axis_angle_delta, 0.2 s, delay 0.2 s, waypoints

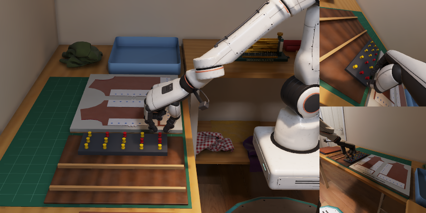R 536 31 59, 4 -31 -95, 100 0 4, 6, tips 21 46 177, 22 85 178, 9 62 106, -14 57 94, -30 56 85. Base. Camera 547 1293 785, -1 -89 -46, -100 0 1

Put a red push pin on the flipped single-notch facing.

position: 0.0 0.0 -0.2; gripper: 0.6; thumb: 0.0 0.0 0.0; index: -0.1 0.0 0.0; middle: 0.0 0.0 0.0; ring: 0.0 0.0 -0.1; little: 0.0 0.0 0.0
base: 0.0 -0.1 0.0
